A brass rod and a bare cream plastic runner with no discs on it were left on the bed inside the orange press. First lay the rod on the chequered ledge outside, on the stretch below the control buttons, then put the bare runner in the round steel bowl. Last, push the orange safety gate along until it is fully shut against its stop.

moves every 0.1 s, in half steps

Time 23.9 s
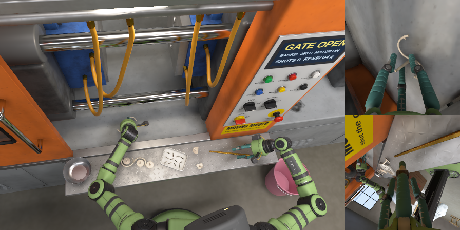C562 R610809361432573507572569492046e669771290 L465829406485576564564557448029e449788304

hold
hold
L500502500
hold
L500502500500500500496
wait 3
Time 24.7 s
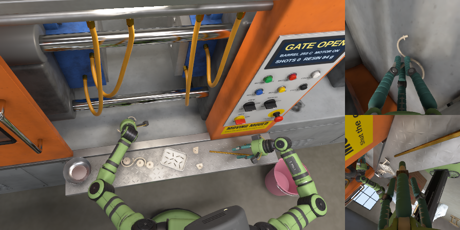C562 R610809361432573507572569492046e669771290 L465829406485575564564557448010e449788304

L500494500
L501484498
L501464496
L500450490
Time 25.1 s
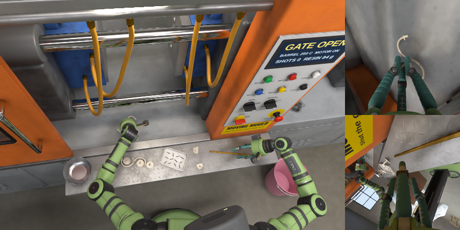C562 R610809361432573507572569492046e669771290 L465826405485576564564557448010e449788304

L503450487
L503462487
L502478491
hold
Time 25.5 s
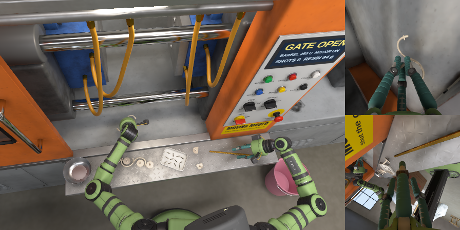C562 R610809361432573507572569492046e669771290 L466820403485576564564557448010e446785303

hold
hold
L495496496
L488490490
L470480476
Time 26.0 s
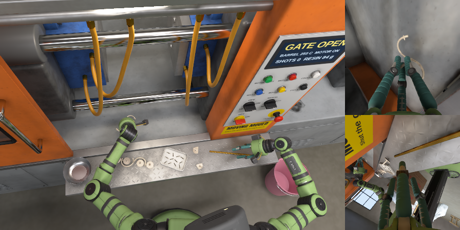C562 R610809361432573507572569492046e669771290 L465819403485576564564557448010e446785303

L456470462
L437460444497496497500
L424454429492490494500
L415454417488482490500
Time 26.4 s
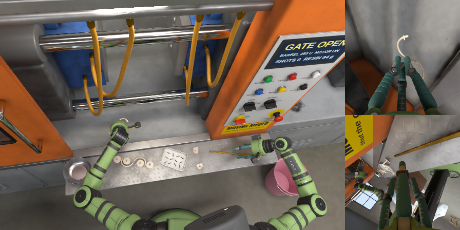C562 R610809361432573507572569492046e669771290 L454812394484577562566555449010e438780296

L412456409481476485500
L414462403478472482500
L412466399477470481500
L414470396477468481500
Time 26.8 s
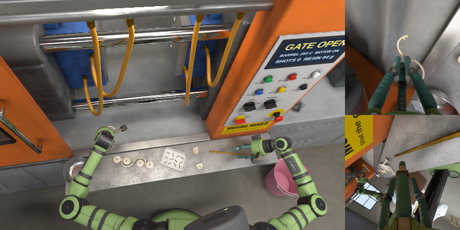C562 R610809361432573507572569492046e669772290 L440806378483585550578542454010e429771285

L414476393477468481500
L418480391475468480500
L419486389475468480500
L419492389475466480500
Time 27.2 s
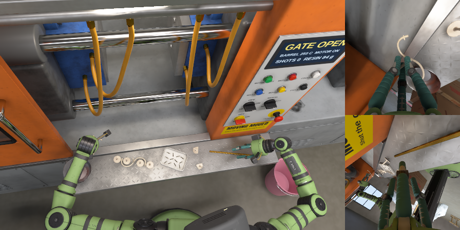C562 R610809361432573507572569492046e669772290 L426803360485592535589528465010e423757273

L422498389475466480500
L425506392475466480500
L432512397475468480500
L439518407480472484500
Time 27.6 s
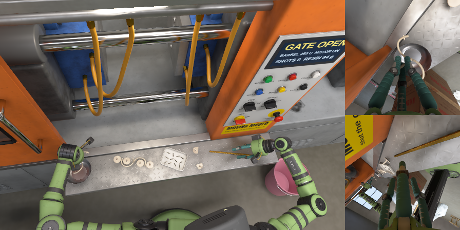C562 R610809361432573507572569492046e669772290 L413804343491598519597513479010e422740263

L449522423484478487500
L461520443489486494500
L474516462
hold
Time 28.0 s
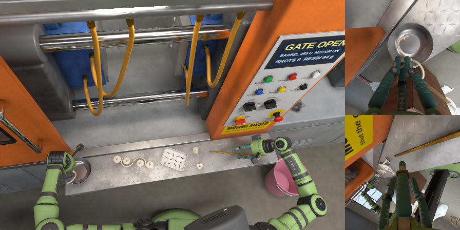C562 R610809361432573507572569492046e669771290 L407807334493599513599508487010e423734260

L495504491498498499500
hold
hold
hold
L502508501500502500500
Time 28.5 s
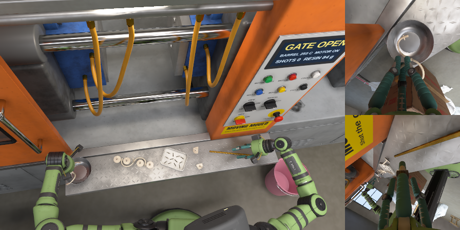C562 R610809361432573507572569492046e669771290 L407807333494599512599508487010e423733259

L502516501
L502532501503504500500
L502544501
L502550501
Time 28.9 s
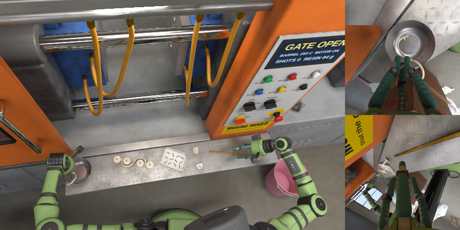C562 R610809361432573507572569492046e669771290 L407811333494599513599508486010e423734260

L502548501
L500540500
L500532500
L500524500
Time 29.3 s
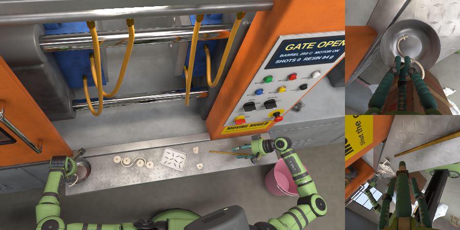C562 R610809361432573507572569492046e669771290 L407819333494599514599508486010e422737261

L500518500
L500512500
hold
hold
hold
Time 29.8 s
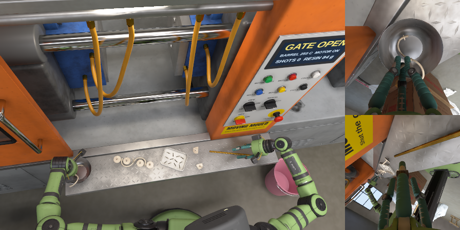C562 R610809361432573507572569492046e669771290 L407820333494599514599508486010e422738262

L501504498500500500531
hold
hold
hold
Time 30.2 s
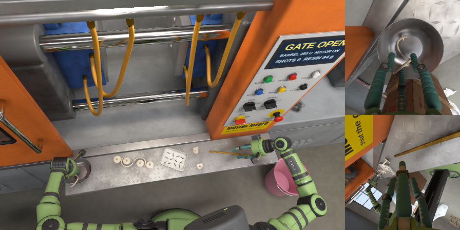C562 R610809361432573507572569492046e669772290 L407821333494599514599508486041e422738261

hold
hold
L500494500
L501486498
L505466494
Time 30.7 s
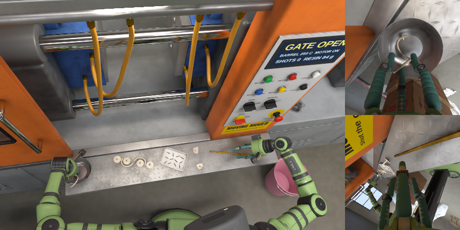C562 R610809361432573507572569492046e669771290 L407820333494599514599508486041e422737261

L510442488
L514414476500500500503
L519390467
L517376460500502500507
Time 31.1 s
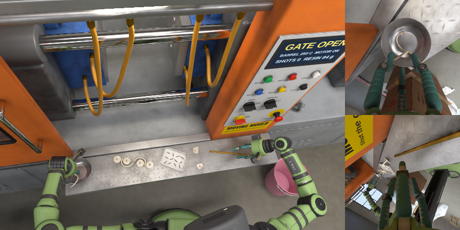C562 R610809361432573507572569492046e669771290 L408811331494599514599508486044e424729257

L512372456503504500500
L503382461509510502505
L494398469518518507500e530464427
L488416477524528509503
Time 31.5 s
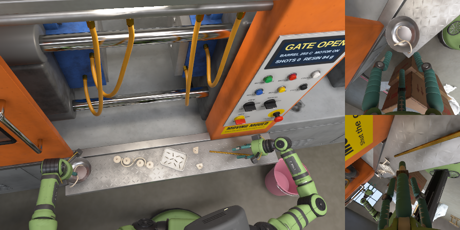C562 R610809361432573507572569492046e669771290 L410788323493598519598510481055e429719246

L483430483530532511500
L479438488531536512503
L476440491533536513500
L475442493533536513500
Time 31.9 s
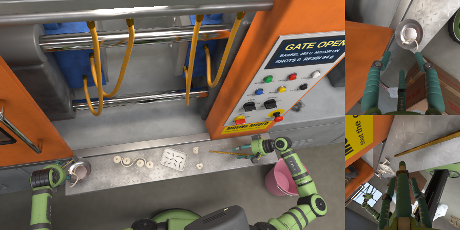C562 R610809361432573507572569492046e669772290 L407777321492593537591521466061e433719234

L471442495533534513500
L468442495533534513506
L464442497533536513500
L466444498531536512503
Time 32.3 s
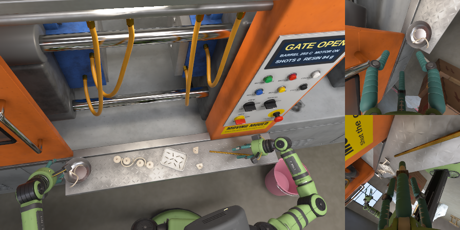C562 R610809361432573507572569492046e669771290 L402767320495583555581535454067e434725225

L463446501531536512500
L462448503533536513503
L461448504533536513500
L462450506533536513500
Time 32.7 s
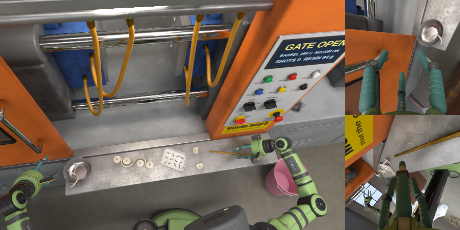C562 R610809361432573507572569492046e669771290 L396758320503572570568550446072e432734224

L464452507533536513500
L467454509533534513500
L470456512533534513500
L473458512533534513500
